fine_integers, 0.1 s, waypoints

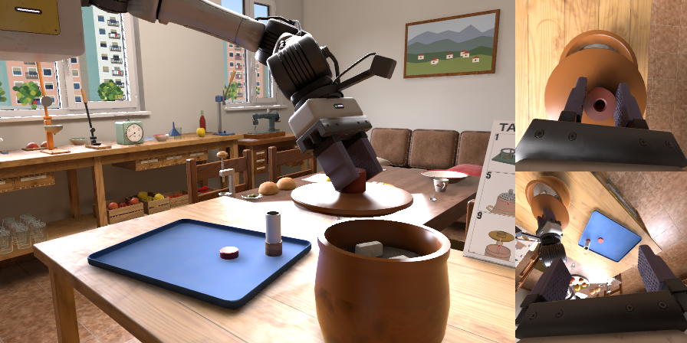R 444 59 534, -2 12 -99, -61 -79 -9, 94. L 583 275 226, 59 -7 -81, -12 -99 0, 39. Camera 843 -169 324, -69 70 -18, 71 70 -3
44438,5944,53433,-28665,9760,860,9400,58273,27492,22611,29499,-1726,9611,3880

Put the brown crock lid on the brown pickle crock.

44492,5956,53452,-28657,9760,857,9400,60010,27340,22308,29509,-1707,9602,2884
